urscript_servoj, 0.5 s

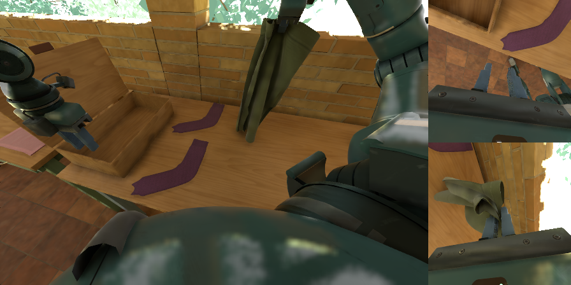R joints 109 71 -68 108 60 -115 -26, 444 -463 484, 49 -51 -71, 50 -50 71, 8. L joints 99 33 -90 92 98 -95 22, 487 133 271, 0 0 -100, -61 -79 0, 32. Torso joints 434. Base. Head -30 48. Camera 98 -40 560, 58 -34 -74, -50 -87 0
servoj([1.9042, 1.2379, -1.1926, 1.8929, 1.0536, -2.0096, -0.4547]) # right
rq_move(236) # right
servoj([1.7291, 0.5725, -1.5673, 1.6070, 1.7058, -1.6551, 0.3833]) # left
rq_move(181) # left
set_torso([0.434])
set_base([0.000, 0.000, 0.0000])
set_head([-0.5251, 0.8383])

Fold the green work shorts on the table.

servoj([1.9104, 1.2427, -1.2031, 1.8994, 1.0551, -2.0045, -0.4496]) # right
rq_move(245) # right
servoj([1.7286, 0.5735, -1.5738, 1.6089, 1.7058, -1.6494, 0.3833]) # left
set_torso([0.439])
